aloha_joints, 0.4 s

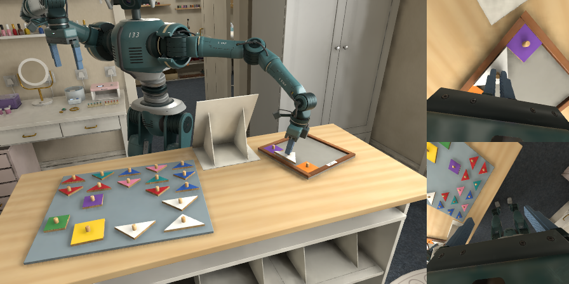R joints 119 10 -91 84 -62 97 -105, 416 18 404, 0 0 -100, 0 -100 0, 110. L joints 95 114 -130 56 -64 71 -154, 43 719 52, 0 -21 -98, -100 -3 1, 10. Torso joints 486. Base. Camera 1074 1006 613, -76 -47 -45, -51 86 -4
[1.657, 1.988, -2.268, 0.970, -1.118, 1.240, -2.682, 0.09, 2.069, 0.178, -1.592, 1.460, -1.088, 1.689, -1.836, 1.00, 0.486, 0.000, 0.000, 0.000]

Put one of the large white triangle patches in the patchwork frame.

[1.701, 1.971, -2.339, 0.947, -1.099, 1.213, -2.692, 0.00, 2.069, 0.177, -1.592, 1.459, -1.088, 1.689, -1.836, 1.00, 0.486, 0.000, 0.000, 0.000]
